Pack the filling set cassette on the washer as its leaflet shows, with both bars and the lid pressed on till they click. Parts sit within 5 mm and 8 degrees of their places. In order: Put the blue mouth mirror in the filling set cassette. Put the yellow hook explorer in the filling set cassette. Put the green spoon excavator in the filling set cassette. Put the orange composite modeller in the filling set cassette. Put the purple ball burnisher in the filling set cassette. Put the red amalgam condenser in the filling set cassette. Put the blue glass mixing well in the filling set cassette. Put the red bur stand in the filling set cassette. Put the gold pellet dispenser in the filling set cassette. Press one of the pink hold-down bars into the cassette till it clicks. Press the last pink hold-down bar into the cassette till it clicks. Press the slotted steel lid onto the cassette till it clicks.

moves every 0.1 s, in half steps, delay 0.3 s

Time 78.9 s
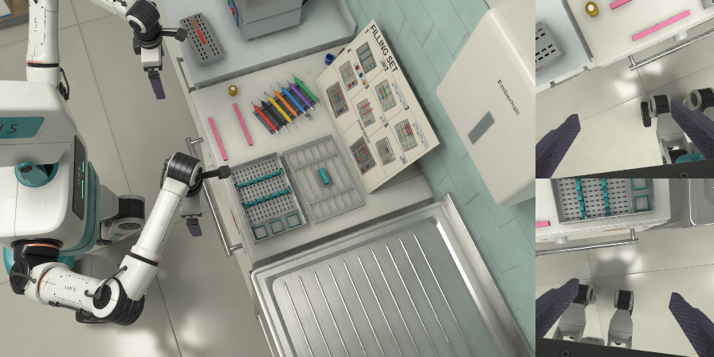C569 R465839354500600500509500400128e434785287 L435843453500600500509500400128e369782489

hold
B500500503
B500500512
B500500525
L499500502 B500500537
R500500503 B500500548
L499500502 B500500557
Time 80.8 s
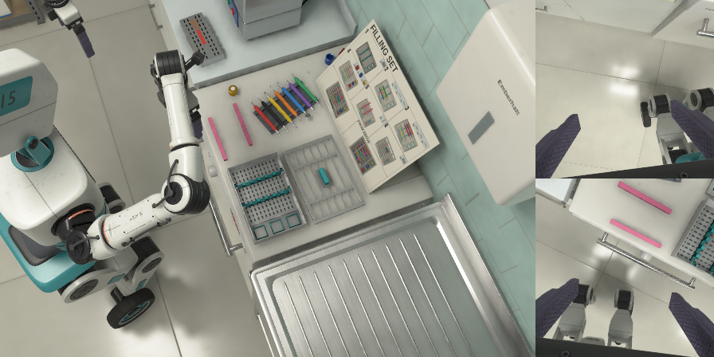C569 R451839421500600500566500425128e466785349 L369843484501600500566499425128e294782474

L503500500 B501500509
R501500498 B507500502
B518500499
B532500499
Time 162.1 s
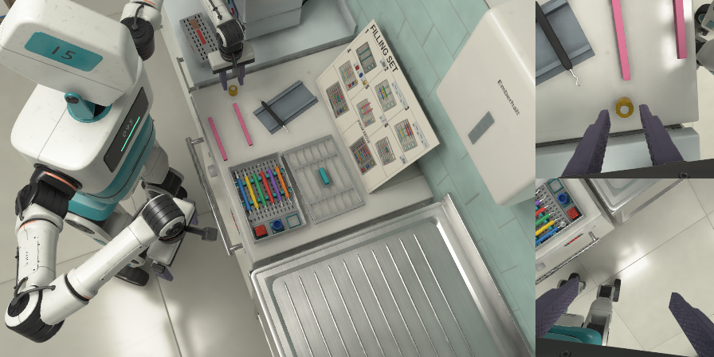C569 R460812320500600500464500407128e401765278 L485884470500600500407499464042e444801531

L500524500500500500500
L500518500
hold
L500502500
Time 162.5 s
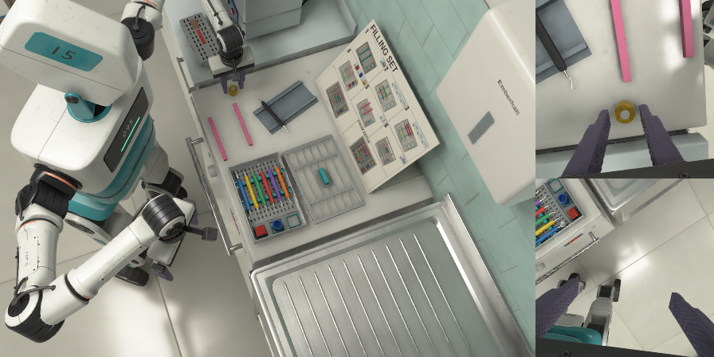C569 R460812320500600500464500407128e401765278 L485890470500600500406500465042e446801531

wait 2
L500500500500500500460
L500500500500500500460
L500500500500500500460
hold
L500500500500500500468
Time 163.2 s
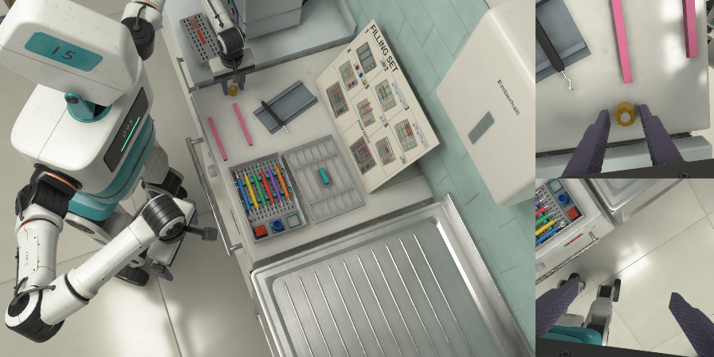C569 R460812320500600500464500407128e401765278 L485891470500600500406500465042e446802530

hold
L500498500
L500482500
L500462497
L504442490
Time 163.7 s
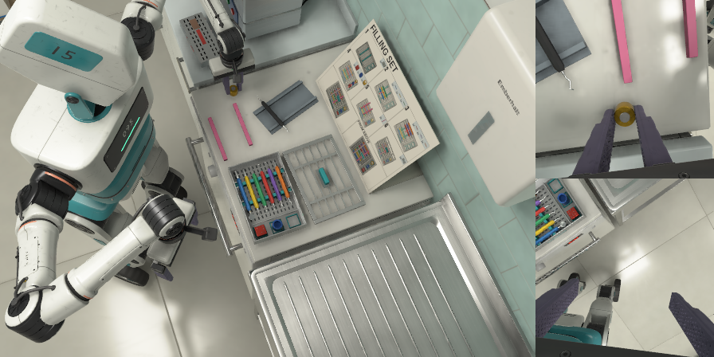C569 R460812320500600500464500407128e401765278 L485891470500600500406500465028e446802530

L511432475500500500500
L525450442498500499500
L538478411498500496500
L544494395498500496500
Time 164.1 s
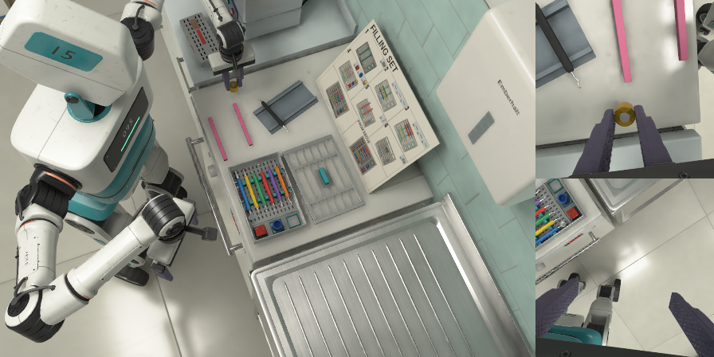C569 R460812320500600500464500407128e401765278 L486879468501600500406500465028e446801530

R501500498e498500499 L545498391498500496500e617504430
L544500392497502495500e604496424
R500500500 L546500394497502495500
L546502394497500495500
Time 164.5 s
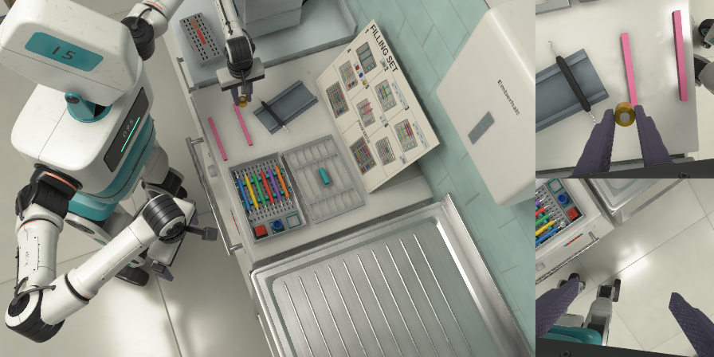C569 R460812320500600500464500407128e401765278 L497876443503600499406503465028e471804518

L546500394497500495500
L544500392497500495500
L544500392495500493500
L547500392495502493500
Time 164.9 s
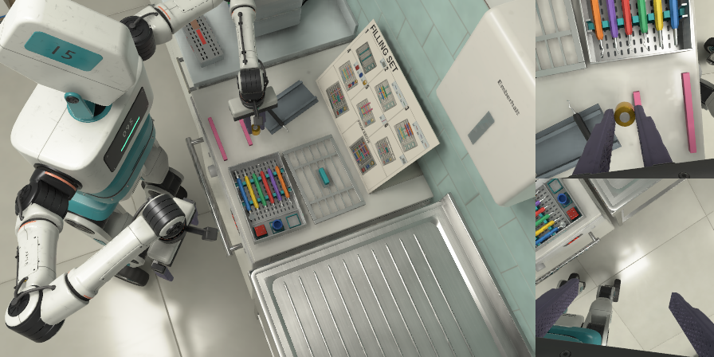C569 R461812320500600500464500407128e402765278 L506876423506600498406505466028e490804498

L547500392e534496404
L546500394497500495500
L547500392495500493500
L547500392495502493500
